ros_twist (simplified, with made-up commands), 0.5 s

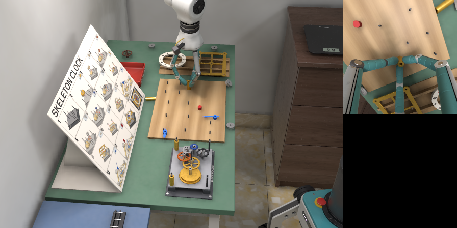R 541 -287 37, 0 -1 -100, 33 -95 1, 8, tips 0 -10 199, 11 6 199, -8 4 199. Base. Camera 770 931 946, -10 -76 -65, -99 15 -2

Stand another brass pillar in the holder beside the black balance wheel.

twist: {linear: {x: 0.000, y: 0.056, z: 0.038}, angular: {x: 0.00, y: 0.00, z: 0.00}}
gripper: {position: 0.000}
thumb: {thumb_x: 0.000, thumb_y: 0.000, thumb_z: 0.000}
index: {index_x: -0.003, index_y: -0.002, index_z: -0.001}
middle: {middle_x: 0.002, middle_y: -0.001, middle_z: -0.001}
cmd_vel: {linear: {x: 0.000, y: 0.000}, angular: {z: 0.000}}
